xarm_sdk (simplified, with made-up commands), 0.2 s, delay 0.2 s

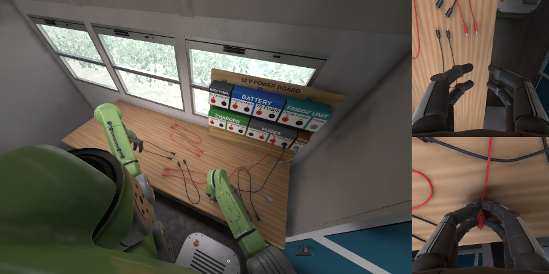R 359 84 14, 6 0 -100, -12 -99 -1, 0, tips 18 -1 146, 18 8 147, -18 11 145, -18 -11 144. L 324 526 223, 0 0 -100, -100 -2 0, 26, tips 18 21 147, 18 -21 147, -18 -21 147, -18 21 147. Base. Camera 101 32 821, 59 26 -76, 40 -92 0
right.set_servo_cartesian([358.6, 84.4, 13.9, -179.7, -3.4, -7.1])
right.set_gripper_position(0)
right.move_thumb(18.3, -1.2, 146.2)
right.move_index(18.4, 7.5, 146.7)
right.move_middle(-18.4, 11.5, 144.6)
right.move_ring(-18.4, -10.7, 144.4)
left.set_servo_cartesian([324.3, 526.1, 222.6, -179.9, 0.1, -88.7])
left.set_gripper_position(176)
left.move_thumb(18.4, 21.2, 146.6)
left.move_index(18.4, -20.9, 146.7)
left.move_middle(-18.4, -20.9, 146.7)
left.move_ring(-18.4, 20.9, 146.7)
base.move(0.0, 0.0, 0.0)

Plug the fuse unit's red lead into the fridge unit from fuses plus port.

right.set_servo_cartesian([360.5, 81.0, 30.3, -179.9, -3.3, -7.9])
right.move_thumb(18.4, 38.0, 111.3)
right.move_index(18.4, -45.7, 93.4)
right.move_middle(-18.4, -38.4, 101.6)
right.move_ring(-18.4, 37.6, 101.7)
left.set_servo_cartesian([325.6, 526.4, 222.1, -180.0, 0.1, -88.7])
left.set_gripper_position(173)
left.move_thumb(18.4, 20.5, 147.0)
left.move_index(18.4, -20.6, 146.8)
left.move_middle(-18.4, -20.6, 146.8)
left.move_ring(-18.4, 20.6, 146.8)
base.move(0.2, 0.0, 0.0)
